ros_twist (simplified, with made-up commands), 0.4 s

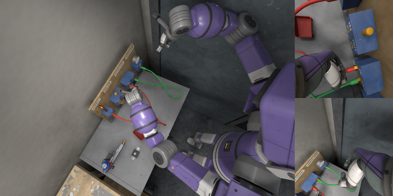R 508 -249 393, 32 41 -86, 10 -91 -40, 12, tips 18 28 106, 17 66 108, 7 44 74, -10 40 66. L 601 -108 141, 37 -83 -42, 7 -43 90, 0, tips 17 -40 106, 18 -56 108, 7 -45 62, -10 -43 56. Base. Camera 301 160 971, 23 -26 -94, -88 -46 -9

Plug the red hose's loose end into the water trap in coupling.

right_twist: {linear: {x: 0.000, y: 0.000, z: 0.000}, angular: {x: 0.00, y: 0.00, z: 0.00}}
right_gripper: {position: 0.012}
right_thumb: {thumb_x: 0.000, thumb_y: 0.000, thumb_z: 0.000}
right_index: {index_x: 0.000, index_y: 0.000, index_z: 0.000}
right_middle: {middle_x: 0.000, middle_y: 0.000, middle_z: 0.000}
right_ring: {ring_x: 0.000, ring_y: 0.000, ring_z: 0.000}
left_twist: {linear: {x: 0.002, y: 0.003, z: 0.002}, angular: {x: 0.00, y: 0.00, z: 0.00}}
left_gripper: {position: 0.007}
left_thumb: {thumb_x: -0.015, thumb_y: 0.104, thumb_z: 0.072}
left_index: {index_x: -0.026, index_y: -0.107, index_z: 0.074}
left_middle: {middle_x: -0.002, middle_y: 0.002, middle_z: 0.021}
left_ring: {ring_x: 0.000, ring_y: 0.002, ring_z: 0.023}
cmd_vel: {linear: {x: 0.000, y: 0.000}, angular: {z: 0.000}}
